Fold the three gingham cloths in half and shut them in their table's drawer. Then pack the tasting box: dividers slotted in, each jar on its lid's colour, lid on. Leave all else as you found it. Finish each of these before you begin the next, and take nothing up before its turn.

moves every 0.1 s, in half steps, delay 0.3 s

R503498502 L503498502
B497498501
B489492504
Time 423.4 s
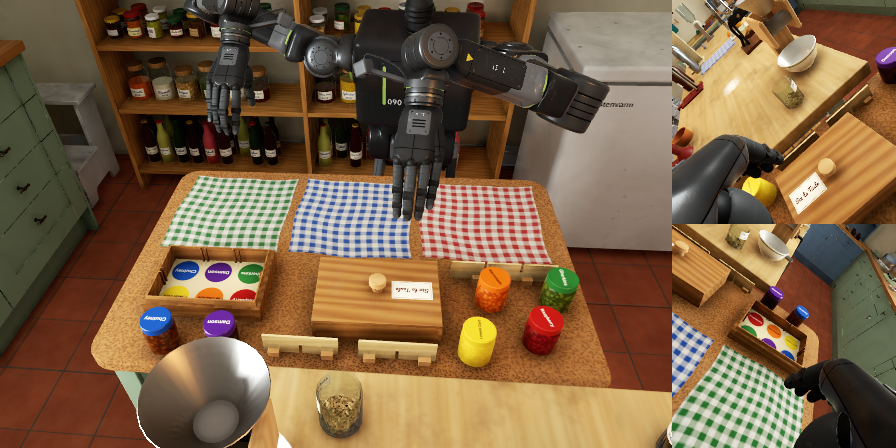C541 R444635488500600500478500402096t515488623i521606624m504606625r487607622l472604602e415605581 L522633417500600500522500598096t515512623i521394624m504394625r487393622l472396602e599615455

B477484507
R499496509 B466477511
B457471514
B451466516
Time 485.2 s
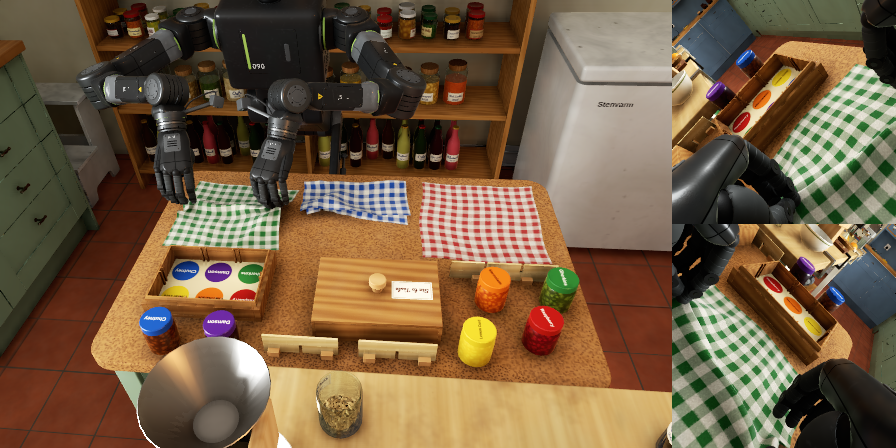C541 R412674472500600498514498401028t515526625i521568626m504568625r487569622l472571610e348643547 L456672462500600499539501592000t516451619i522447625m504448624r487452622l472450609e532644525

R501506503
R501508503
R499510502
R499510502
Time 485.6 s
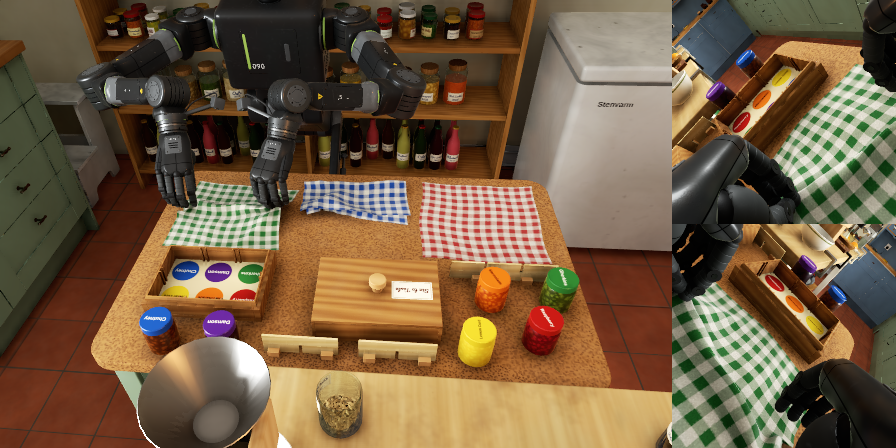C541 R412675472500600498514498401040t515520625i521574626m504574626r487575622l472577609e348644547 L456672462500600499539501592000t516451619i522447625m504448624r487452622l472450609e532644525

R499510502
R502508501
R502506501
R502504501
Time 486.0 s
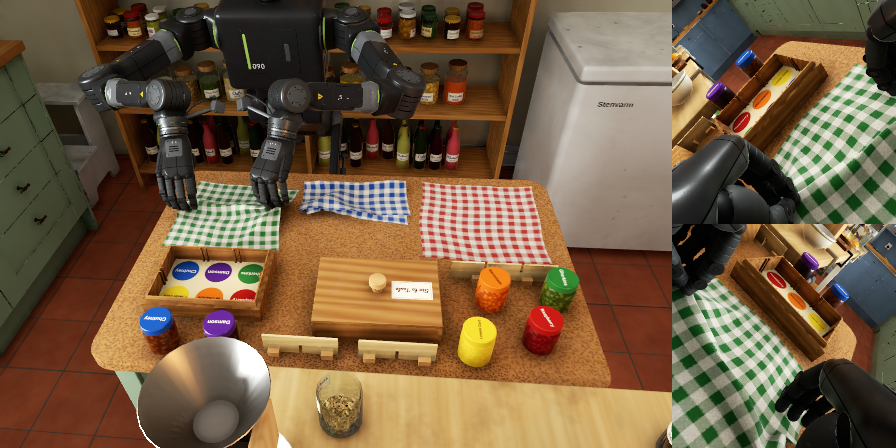C541 R412677473500600498514498401040t515520625i521574626m504574626r487575622l472577609e348645547 L456672462500600499539501592000t516451619i522447625m504448624r487452622l472450609e532644525

hold
hold
hold
hold
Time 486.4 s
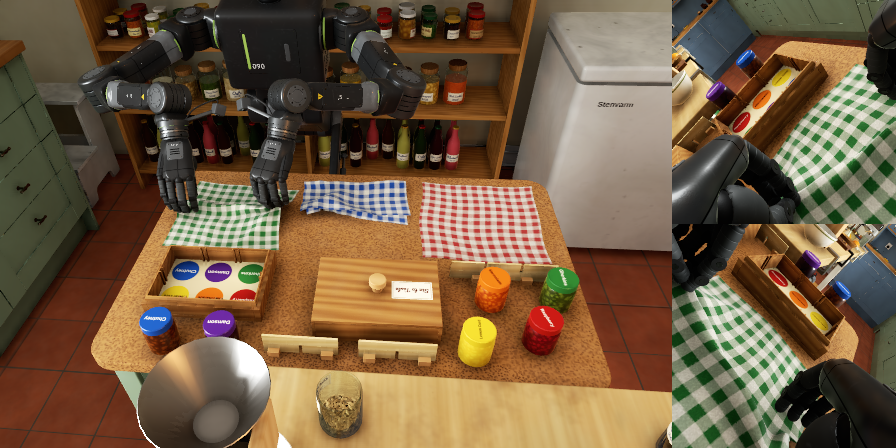C541 R412679472500600498514498401040t515520625i521574626m504574626r487575622l472577609e348646547 L456672462500600499539501592000t516451619i522447625m504448624r487452622l472450609e532644525

R501500503
R501504503
R501506503
R499506502
R499504502
R499504502
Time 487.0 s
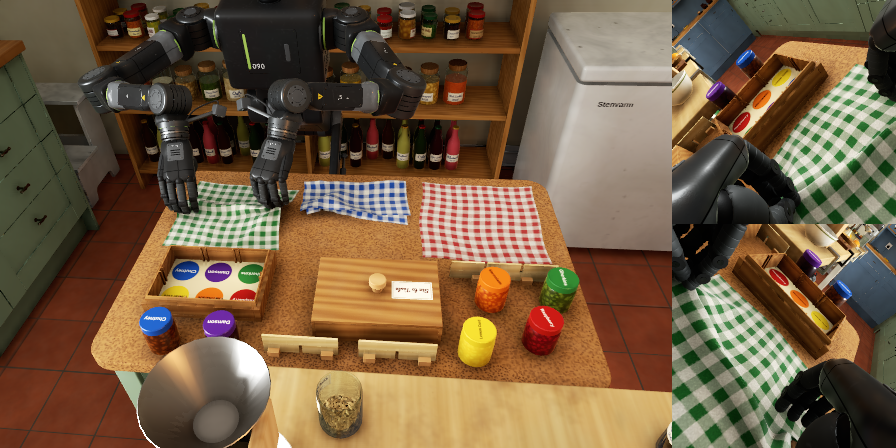C541 R412679472500600498514498401040t515520625i521574626m504574626r487575622l472577609e348646547 L456672462500600499539501592000t516451619i522447625m504448624r487452622l472450609e532644525

R501506503
R501506503
R501506503
R501498503
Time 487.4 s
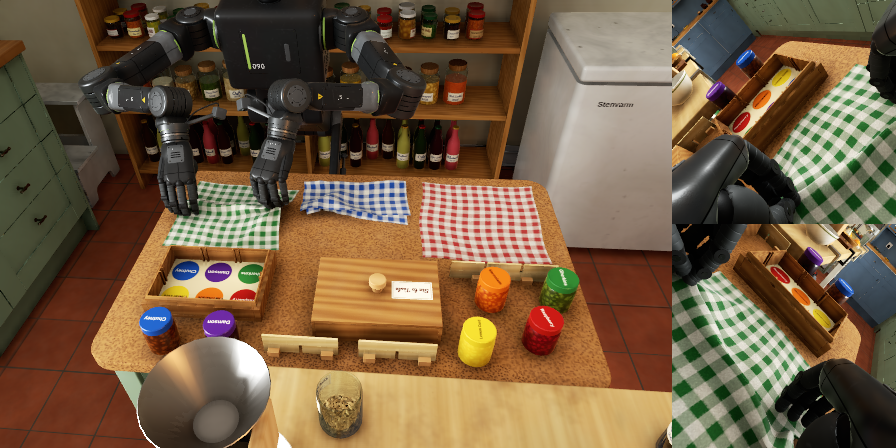C541 R412681472500600498514498401040t515520625i521574626m504574626r487575622l472577609e347647548 L456672462500600499539501592000t516451619i522447625m504448624r487452622l472450609e532644525

hold
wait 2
Rt501499500
hold
hold
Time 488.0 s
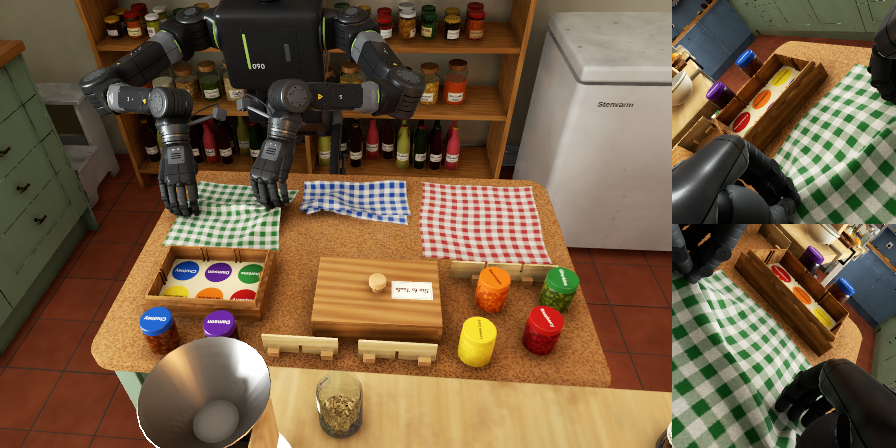C541 R412681473500600498514498401040t515520624i521574626m504574626r487575622l472577609e347647548 L456673462500600499539501592000t516451619i522447625m504448624r487452622l472450609e532644525

hold
R502502501t501499500
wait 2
R501504503t501499500
Rt501501500i500499500m500499500r501499500l500499500
Rt501504500i500497500r501494500l500494500
Rt500500501i500498500m500498500r500499500l500500499
Rt501502500i500498500r500496500l500496500
R500504500t501508499i500495499m501497499r500495500l500495500
Rt501503500i500498500m500498500r500499500l500498500
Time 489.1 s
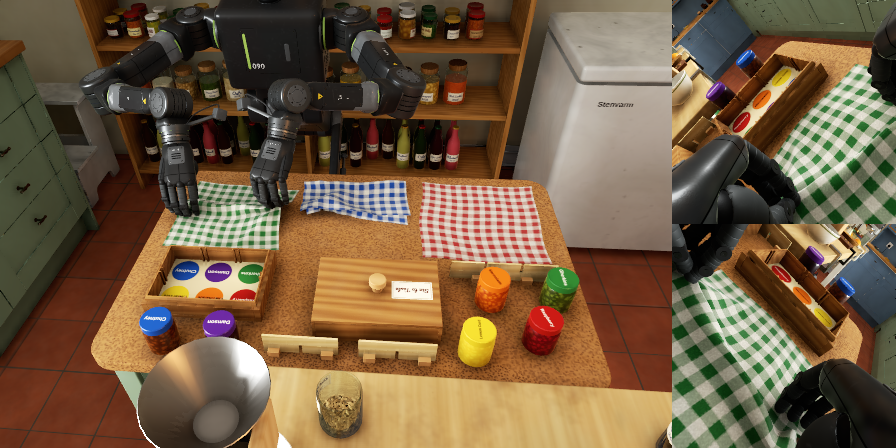C541 R412682473500600498514498401038t515520624i521572626m504573626r488571622l472574609e347647548 L456672462500600499539501592000t516451619i522447625m504448624r487452622l472450609e532644525

Rt501507499i500497499r500496500l500496500
Rt500501500i500500501r500501500l500501500
Rt501507499i500497500m500499500r500497500l501497500
Rt500501500i500501500r500502500l501502500
Rt501508499i500497499m500497499r500497500l500497500
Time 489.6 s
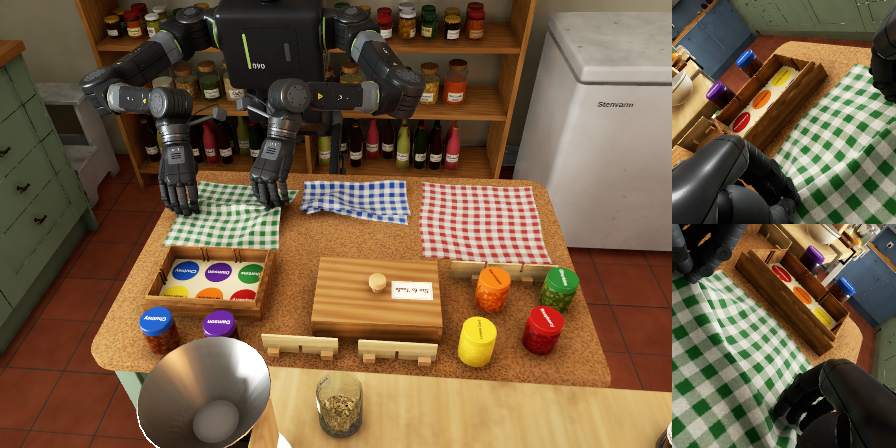C541 R412681473500600498514498401034t515520624i521568625m504571625r488568622l472570609e348647548 L456672463500600499539501592000t516451619i522447625m504448624r487452622l472450609e532644525

Rt500501500i500501500m500499500r500501500l500501500
Rt501508499i500497500m500499500r500497500l500497500
Rt502517496i500493498m500497499r500497500l500496500
Rt503527493i499488497m501494498r500496500
R500502500t500500501i500503500m500500501r500503500l500503500
Rt499495502i500503502m500500501r500499500l500499500
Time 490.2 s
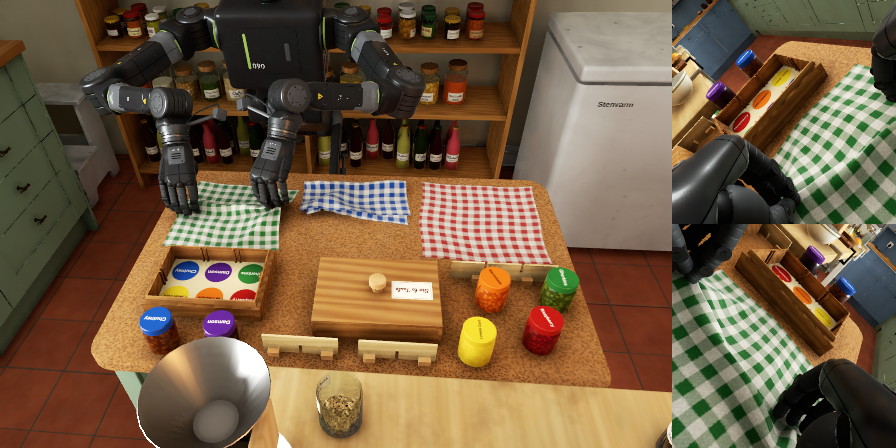C541 R412681473500600498514498401032t514520624i521566625m504568625r488566622l472568609e348647547 L456672462500600499539501592000t516451619i522447625m504448624r487452622l472450609e532644525

R500500504t499496502i500500501m500499501r500495500l500496500
Rt500499500i500496500l500494500
R500504504m500498500r500495500l500495500
R501504503t500498501
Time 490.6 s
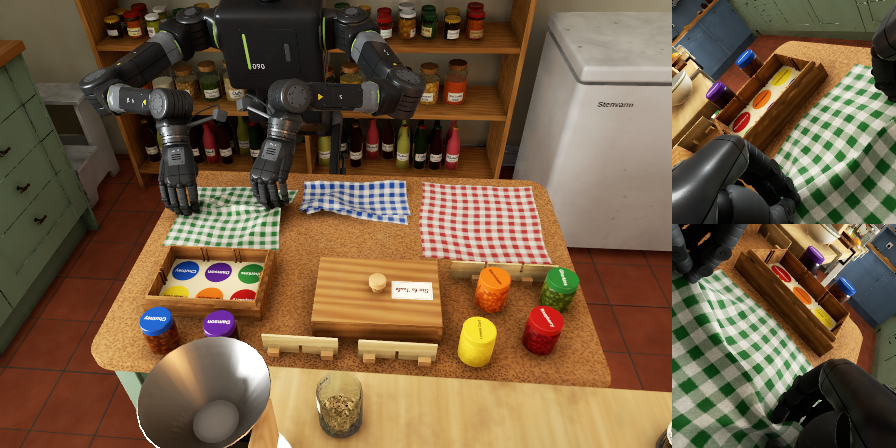C541 R412682472500600498514498401017t516533623i521564625m504566625r488565622l472566609e348648547 L456673462500600499539501592000t516451619i522447625m504448624r487452622l472450609e532644525

Rt499497501i500501500
Rt500496501
Ri500502500m500499500r500501500l500501500
R501506503i500503501r500504500l500504500
Rt499496502i500504501m500501500r500507500l500507500
Rt499497502i500501501m500499500r500505500l501505500
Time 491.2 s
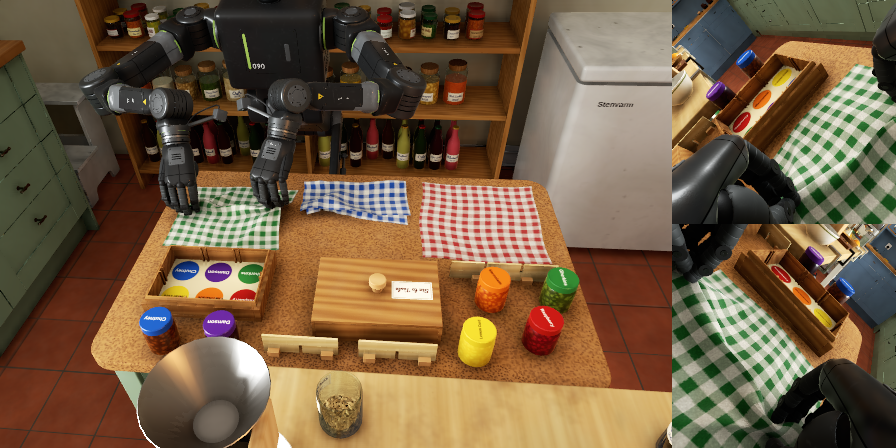C541 R412682472500600497514497401015t516533623i521561625m504565625r488558622l472560609e347648548 L457672462500600499539501592000t516451619i522447625m504448624r487452622l472450609e532644525

R500504504t500499501i500499500r500497500l501497500
Rt500504499i500495499m500497499r500494500l500494500
Rt501509498i500492498m500496499r500494500l500494500
Rt501509497m500496499
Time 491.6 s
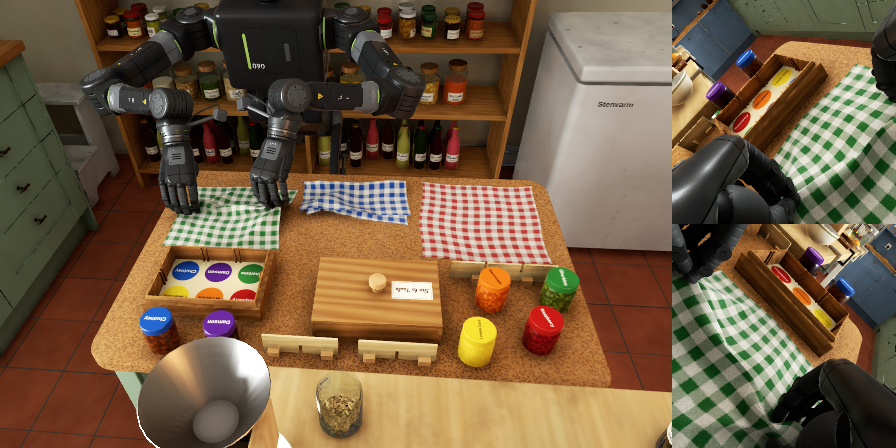C541 R412682472500600497514497401015t515534623i521563626m504564625r488564622l472566609e348648548 L456672463500600499539501592000t516451619i522447625m504448624r487452622l472450609e532644525

Rt502514495i500493498m500496499
Rt501513495i500494498m500496499r500498500l500499500
Rl500499500
Rt501512496i499494498m500497499
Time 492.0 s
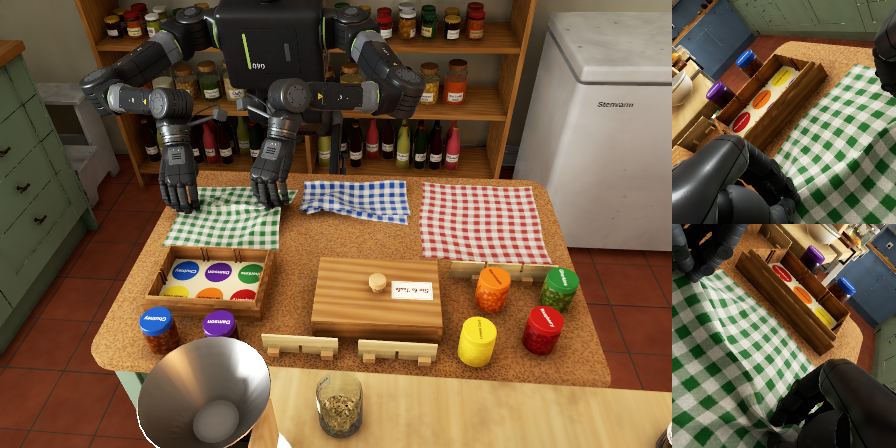C541 R412682473500600498514498401004t516540622i521556624m504560624r488558622l472559609e347648548 L456672463500600499539501592000t516451619i522447625m504448624r487452622l472450609e532644525

R499504502t501516494i499491497m500495499r500499499l500498500
Rt501515494r500498499
Rt501513495i500492497l500498500
Rr500498500l500498500
hold
Rt501515494i499491497m501496499
Rt502521490i499487495m501494497
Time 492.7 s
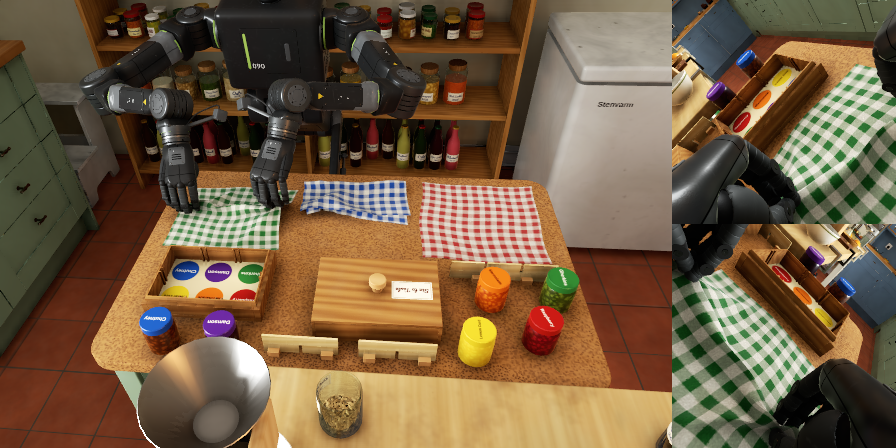C541 R412682473500600497514497401000t516542622i521556624m504557624r488554621l472556609e347648548 L457672462500600499539501592000t516451619i522447625m504448624r487452622l472450609e532644525

Rt502522490
R499504502i500486495m500494498r500499500
Rm500494498
Rt502522489r500499500l500499500
Rt502523489i498485494m500493497r500498500l500498500
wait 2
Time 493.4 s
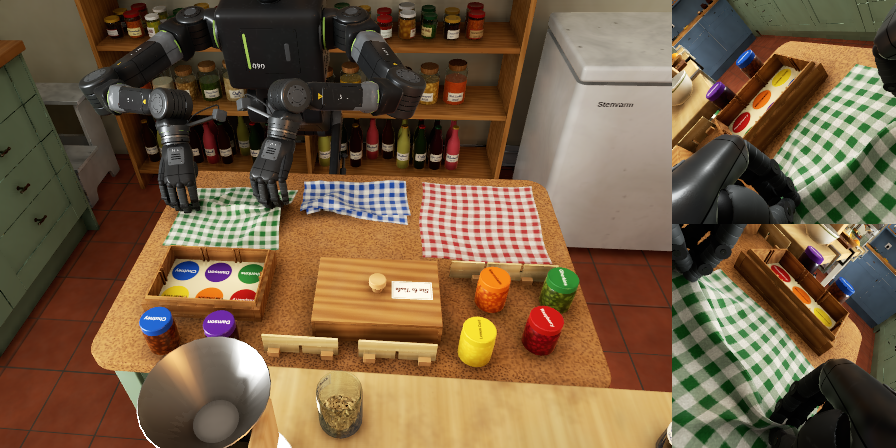C541 R411682472500600497514497401000t516543622i522555625m504556624r488553622l472555609e347648548 L456672462500600499539501592000t516451619i522447625m504448624r487452622l472450609e532644525

Rr500499500
hold
hold
hold
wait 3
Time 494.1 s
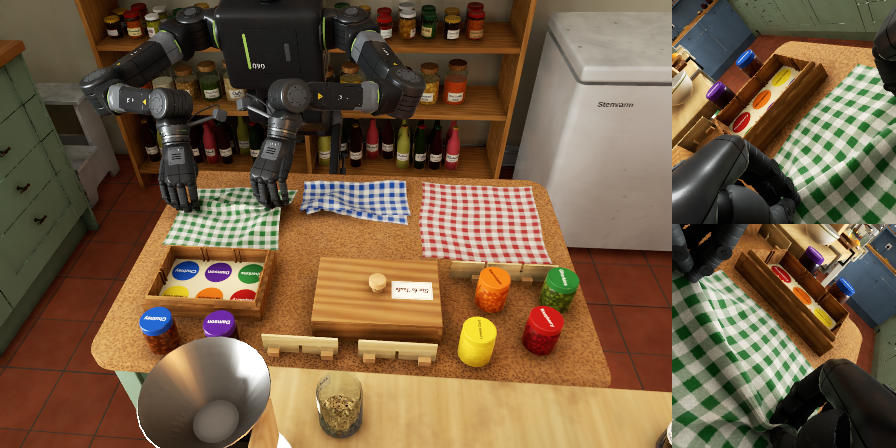C541 R412682473501600497514497401000t516544622i521555625m504554624r488551622l472553609e347648548 L456672462500600499539501592000t516451619i522447625m504448624r487452622l472450609e532644525

Rm501494498
R501504503t502516494i499488496m501496499r500502500l500501500
R500504504t500501500i500497499m500501501r500506500l500505500
R500504504t499492502i500503500m500504501r500508500l500507500
R500504504t499491502
R500502507t500488502i500507500m500508500r500506500l500507500
Rt500488502i500506501m500506501r500503500l500504500
R499504509t500483502i500509501m499510501r500505500l500506500
Rt500485502i500504500m500503500l500503500
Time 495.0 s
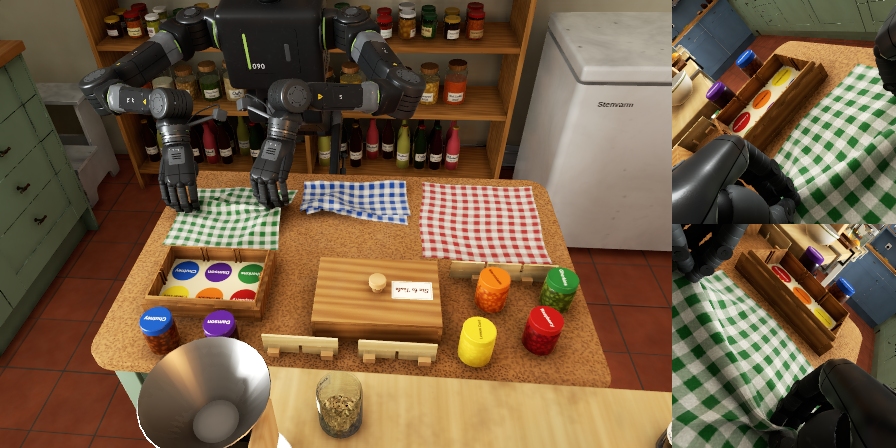C541 R412682473501600497514497401002t515540623i521557625m504557625r488559621l472560609e347648548 L456673462500600499539501592000t516451619i522447625m504448624r487452622l472450609e532644525

R499504509t500482501i500507500m500505500r500506500l500505500
Rt500483501i500504500m500502500r500504500
R501504510t500481501i500504500m500504500r500505500l501505500
Rt500483501i500503500m500504500r500504500l501505500
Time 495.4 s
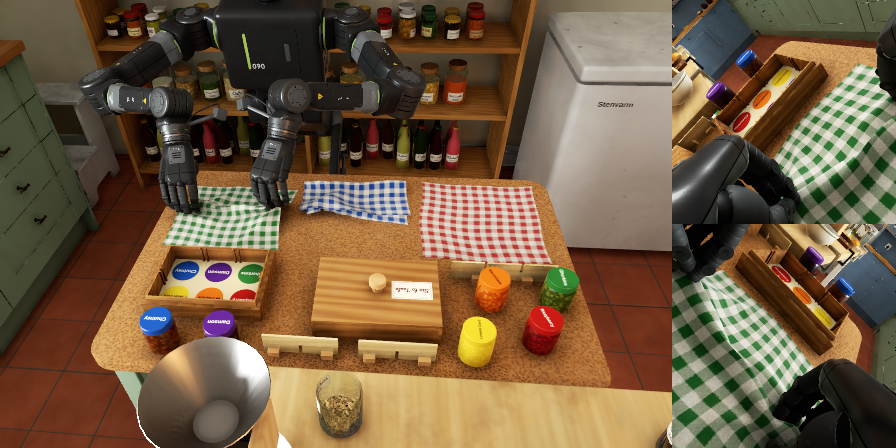C541 R412682473501600497514497401019t515532623i521565625m504565625r488564621l472566609e347648548 L456672462500600499539501592000t516451619i522447625m504448624r487452622l472450609e532644525

R499504509t500484501i500503500m500504500r500505500l500505500
R499504509t500485500i500504500m500504500r500505500l500505500
R499506509m500504500r500504500l500504500
R499504509t500487500i500504500m500505500r500504500l500505500
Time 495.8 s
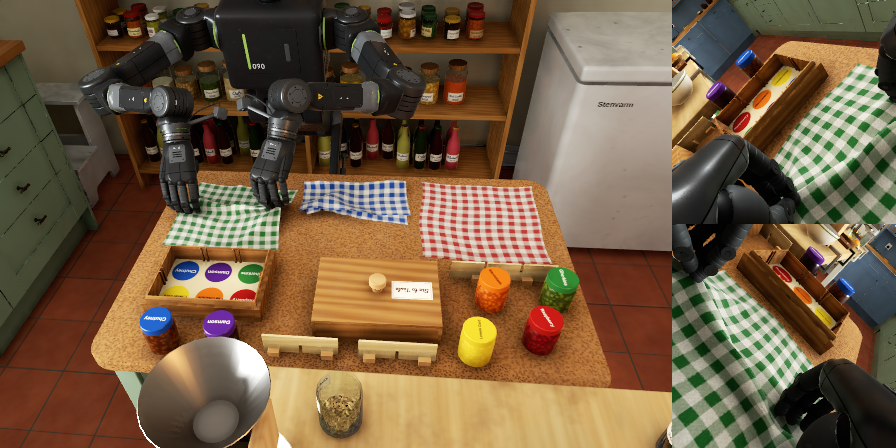C541 R412682474500600497514497401036t515520624i521570625m504570625r487570622l473572609e347648548 L456672462500600499539501592000t516451619i522447625m504448624r487452622l472450609e532644525

R499504509i500504500r500504500
R499504509t501488500i500505500m500505500r500505500l500505500
R497504508
R497504508t501490500i500505500m500505500r500505500l500505500
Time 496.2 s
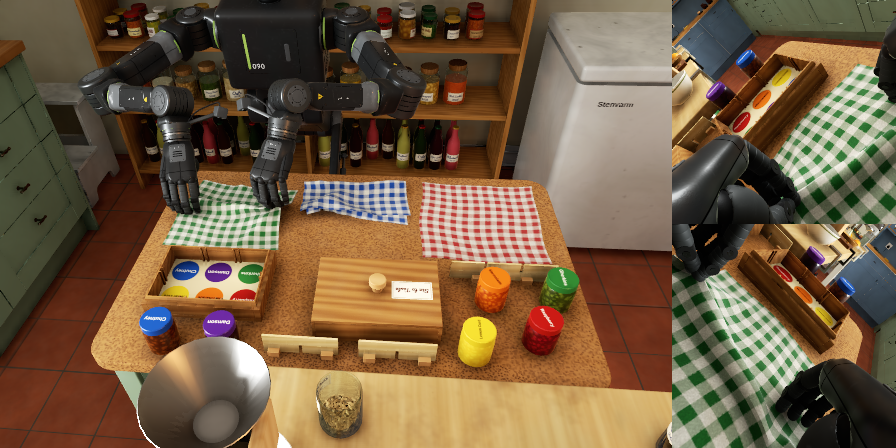C541 R412682475500600497514497401048t515512624i521575625m504576625r487576622l472578610e346648548 L456672462500600499539501592000t516451619i522447625m504448624r487452622l472450609e532644525

R499504509m500503500
R499506509t500491500i500505500m500504500r500505500l500504500
R499506509m500503500r500503500
R499504509t500490500i500504500m500505500r500504500l501502500
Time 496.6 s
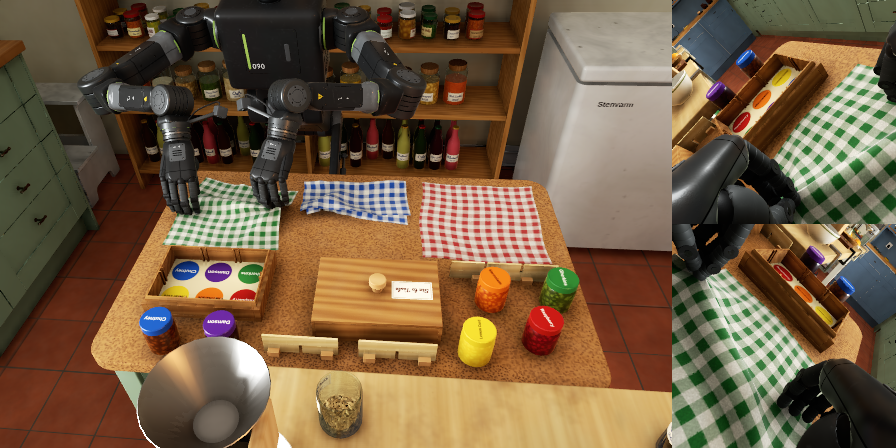C541 R412682476500600498514498401059t516507624i521580625m504581625r487581622l472584610e346648549 L456672462500600499539501592000t516451619i522447625m504448624r487452622l472450609e532644525

R499504509i500503500r500503500l500503500
R499504509t500489499i500504500m500504500r500504500l501502500
R499504509t500491499i500503500m500503500r500504500l500503499
R499504509
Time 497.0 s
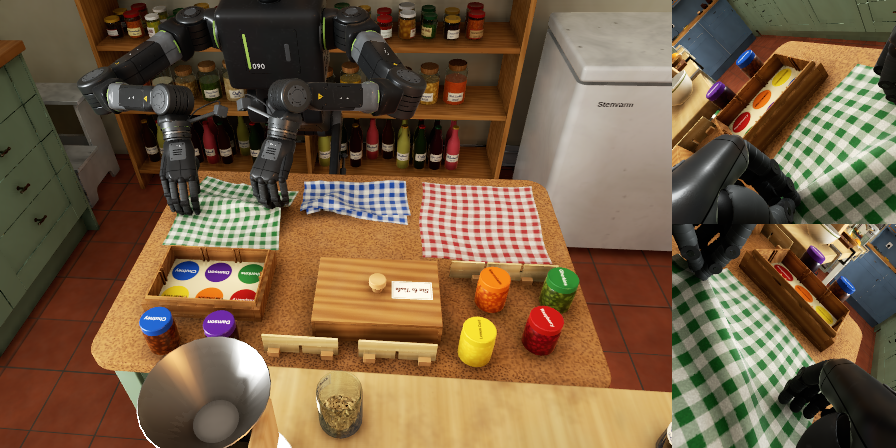C541 R412681476500600498514498401066t515504625i521585625m504586625r487586622l473587610e346648549 L456672462500600499539501592000t516451619i522447625m504448624r487452622l472450609e532644525

Rt499494499i500501500r500501500
Rt499496499
R500504504t499497499
Rt499498499
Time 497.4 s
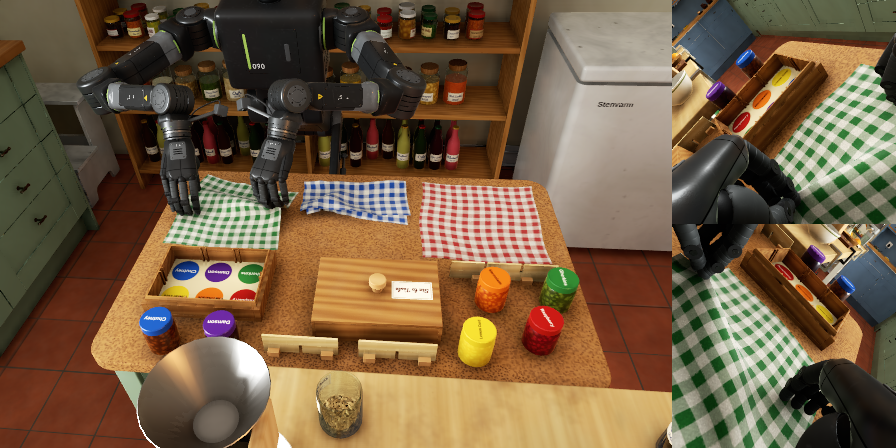C541 R412682477500600498514498401074t515500624i521589625m504589625r487590622l473591609e345648549 L456672462500600499539501592000t516451619i522447625m504448624r487452622l472450609e532644525

Rt499499500
Rt499500500
hold
Rt499501500
hold
Rt499502500
R499500502t499503500
R499498502t500504501
R499494502
R499492502r500499500
R501490503t499504500
R502490501t500501500
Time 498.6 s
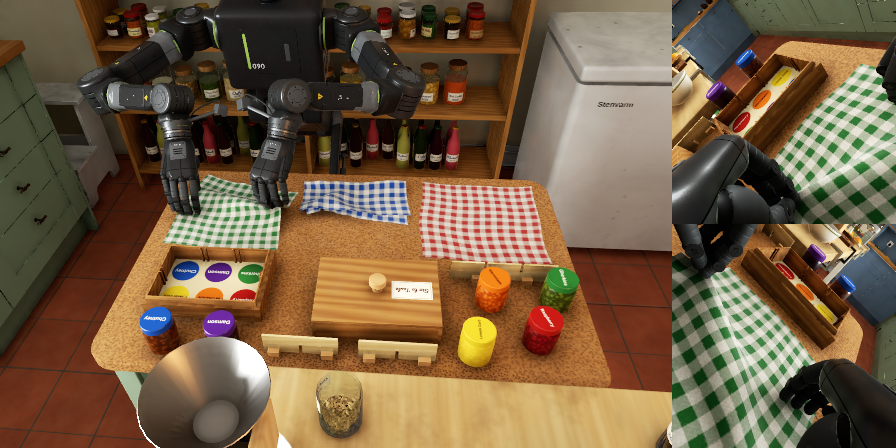C541 R412682478500600498514498401073t515501624i521589625m504589625r487590622l472591608e345648549 L456672462500600499539501592000t516451619i522447625m504448624r487452622l472450609e532644525

R502490501
R502492501i500499500r500497500l500497501
R501494503t500506500i500496500m500498500r500498500l500495501
R500496500t500501500i500498500r500498500l500497501
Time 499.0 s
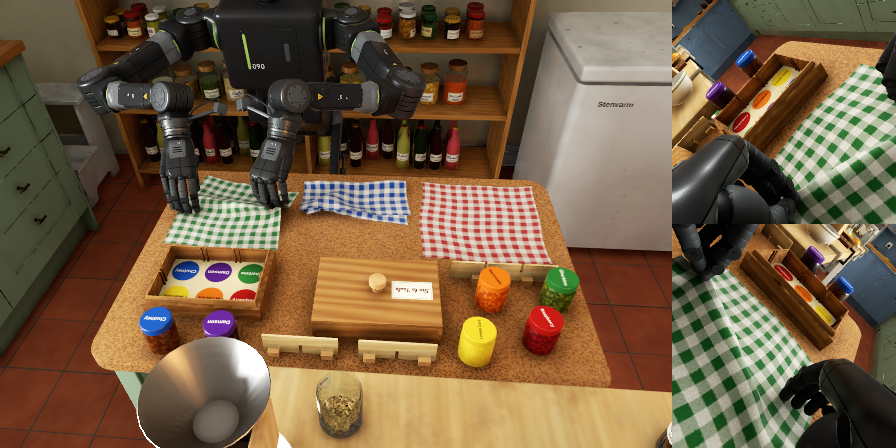C541 R411680477500600498514498401068t515506625i521589625m504589625r487589622l472591608e345648549 L456672462500600499539501592000t516451619i522447625m504448624r487452622l472450609e532644525

R498496499498502499500t500503500i500495500m500495500r500496500l500497500
R499496494t500503500i500495500m500495500r500495500l500496500
R499496494497504501500i500495500m500495500r500495500
R498498492t500508500i500495500m500495500r500495500l500497500
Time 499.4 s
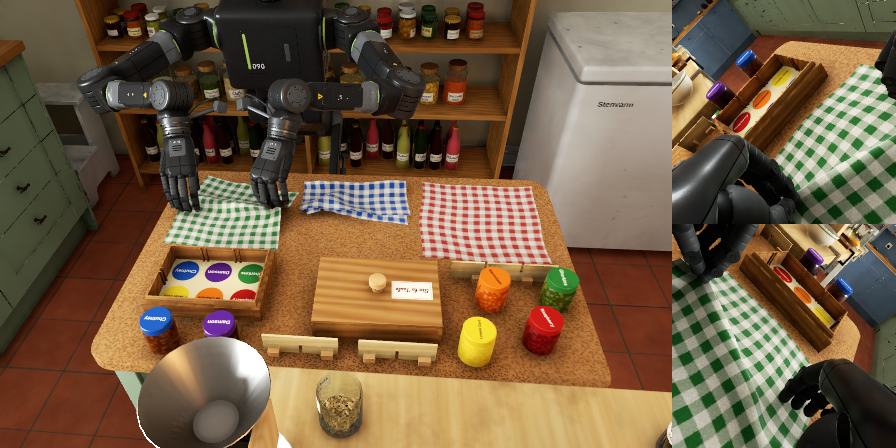C541 R412680477500600498514498401064t515508625i521586625m504588625r487587622l472587610e345647549 L456672462500600499539501592000t516451619i522447625m504448624r487452622l472450609e532644525

R497498493499504502500t500503500i500495500m500495500r500495500l500497500
R497498493500504500500t500507500i500495500m500491500r500495500l500492500
Rt500503500i500495500m500495500r500495500l500497500
R498498499t500504500i500495500m500495500r500495500l500497500
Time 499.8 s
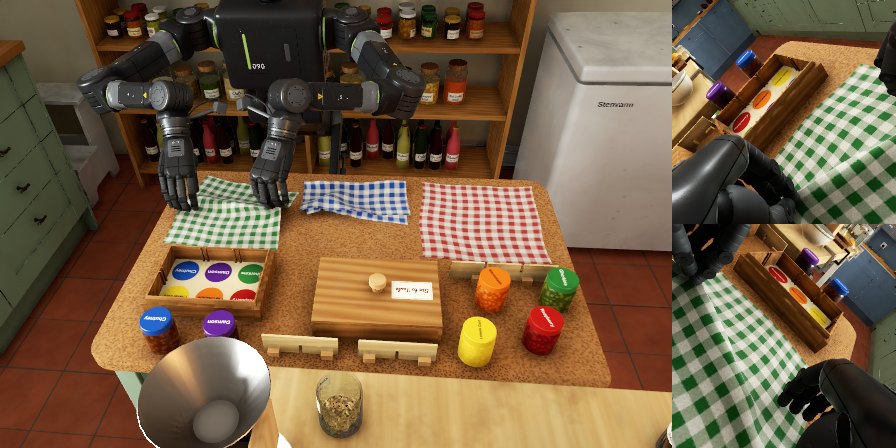C541 R411679476500600496512496401054t515512625i521581625m504582625r487581622l473583610e346647549 L456672462500600499539501592000t516451619i522447625m504448624r487452622l472450609e532644525

R500500500t500504500i500495500m500496500r500495500l500497500
R500502500t500505500i500496500m500496500r500496500l500497499
R501504503t500503499i500499500m500499500l500497499
Rt500510498i500495499m500497499
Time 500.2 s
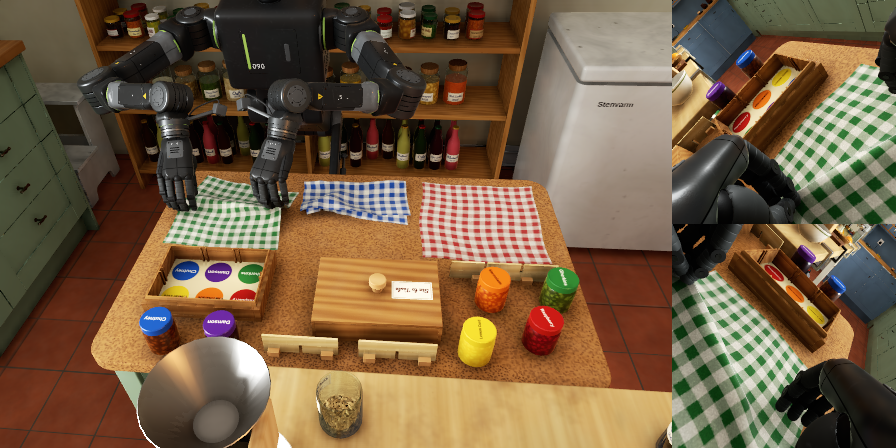C541 R411679475500600496510496401042t515517625i521574625m504574625r487575622l472577610e346647549 L456672462500600499539501592000t516451619i522447625m504448624r487452622l472450609e532644525

Rt500502500i500499500m500499500l500499500
hold
hold
Ri500501500
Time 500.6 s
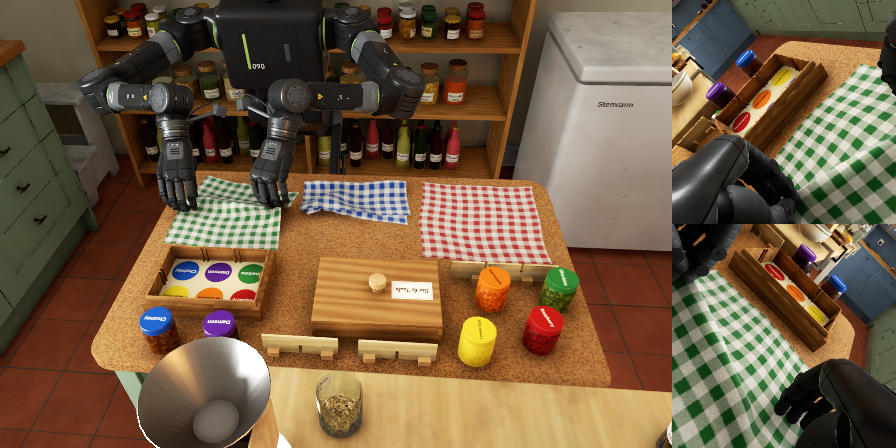C541 R411680475500600496510496401032t515523624i521570625m504571625r487571622l472573609e346648549 L456672462500600499539501592000t516451619i522447625m504448624r487452622l472450609e532644525

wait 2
R500500500
R500502500
R502506501
R501506503
R501506503
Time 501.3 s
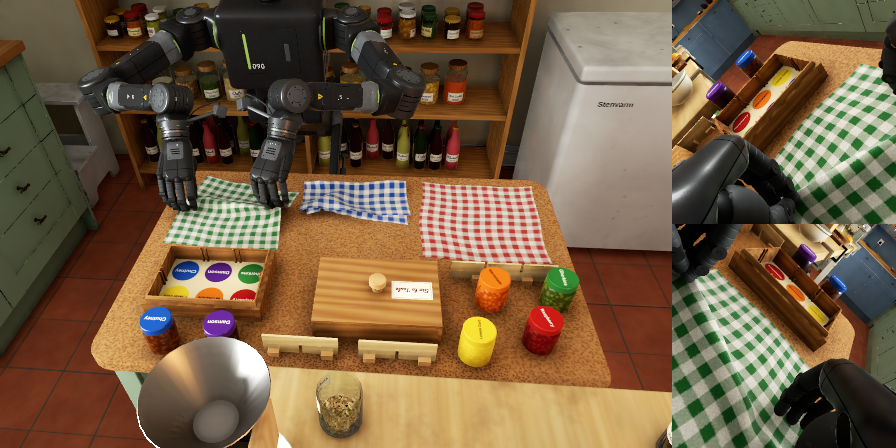C541 R411680475500600496510496401032t515524625i521570625m504570625r487571622l472573609e346648549 L456672462500600499539501592000t516451619i522447625m504448624r487452622l472450609e532644525

R501498503
Rt500499500
hold
hold
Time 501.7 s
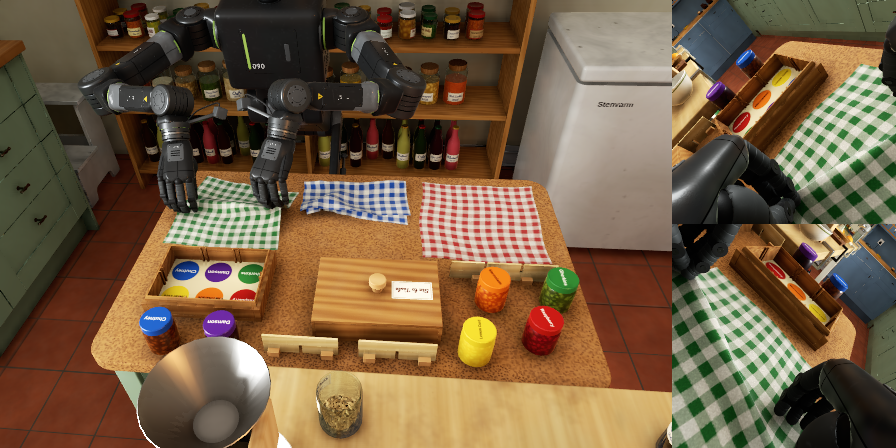C541 R411681475500600496510496401031t515524625i521570625m504570625r487571622l472573609e346648549 L456672462500600499539501592000t516451619i522447625m504448624r487452622l472450609e532644525

hold
Rt500499500
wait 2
R499496502
R499494502
R500492500
R500492500
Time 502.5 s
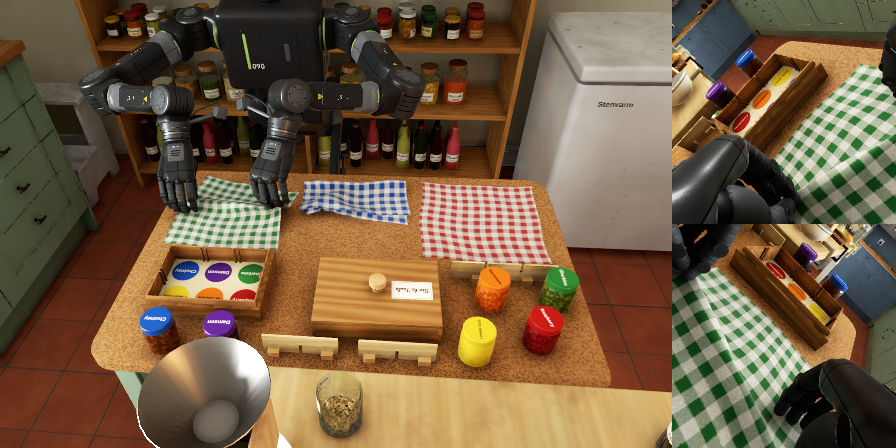C541 R411681475500600496510496401032t515524624i521570625m504570625r487571622l472573609e346648549 L456672462500600499539501592000t516451619i522447625m504448624r487452622l472450609e532644525

R501492498
R501494498
R501496498
R499498497
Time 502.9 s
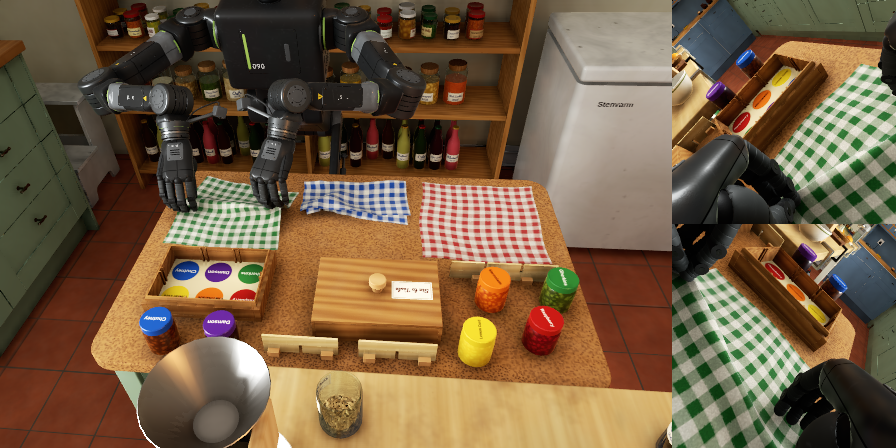C541 R411681474500600496510496401032t515523624i521570625m504570625r487571622l472573609e346648549 L456672462500600499539501592000t516451619i522447625m504448624r487452622l472450609e532644525

R500498496
R500498496
R502498497
R502498497
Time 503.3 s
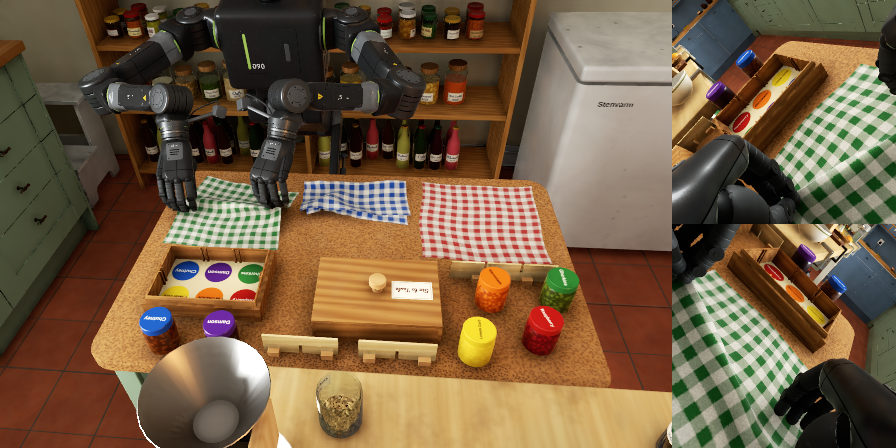C541 R411680474500600496510496401032t515523624i521570625m504570625r487571622l472573609e347648548 L456672462500600499539501592000t516451619i522447625m504448624r487452622l472450609e532644525

R501498498
hold
hold
hold
